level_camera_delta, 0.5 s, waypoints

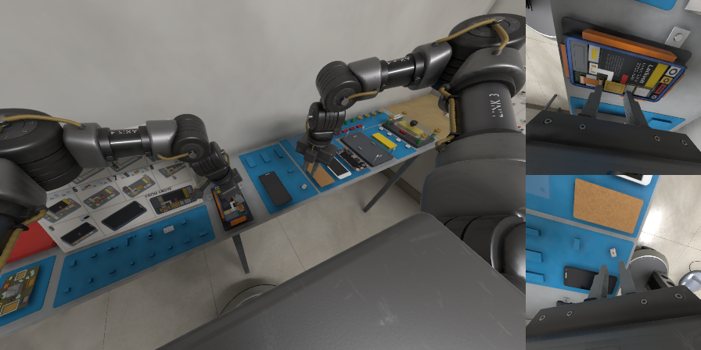R 162 456 405, 0 100 0, 80 0 -60, 19. L -88 516 342, 25 96 11, -43 0 90, 38. Base. Camera 560, 0 77 64, 100 0 0

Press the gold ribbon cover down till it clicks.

R500500500 L493502496487500529462
